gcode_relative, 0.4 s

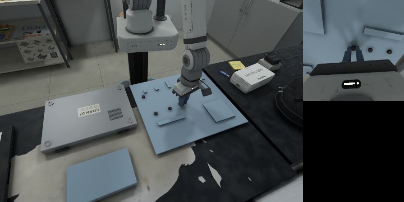R 552 130 37, 0 1 -100, 43 -90 0, 14. Base. Camera 942 -93 536, -64 13 -76, 17 99 3

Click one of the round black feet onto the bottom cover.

G91 G1 X-25.9 Y-51.5 Z26.3 A0.0 B0.0 C0.0 S6.7
